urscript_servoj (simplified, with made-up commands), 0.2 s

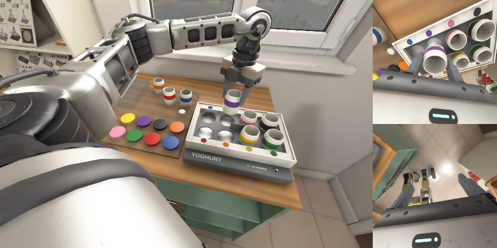R joints 149 70 -120 123 -60 102 -129, 310 -290 285, 0 0 -100, 0 -100 0, 110. L joints 91 45 -84 88 -89 97 40, 497 241 160, 0 0 -100, -5 -100 0, 55. Torso joints 395. Base. Head 46 45. Camera 97 58 450, 49 50 -71, 72 -70 0
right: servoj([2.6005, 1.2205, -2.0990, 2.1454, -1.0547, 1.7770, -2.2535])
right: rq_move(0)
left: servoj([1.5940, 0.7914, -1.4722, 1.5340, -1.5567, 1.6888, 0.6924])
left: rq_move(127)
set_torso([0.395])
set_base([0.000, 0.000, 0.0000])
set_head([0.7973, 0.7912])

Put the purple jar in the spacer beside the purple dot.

left: servoj([1.5762, 0.7934, -1.4776, 1.5373, -1.5682, 1.6705, 0.6919])
left: rq_move(155)
set_base([0.000, 0.000, 0.0002])
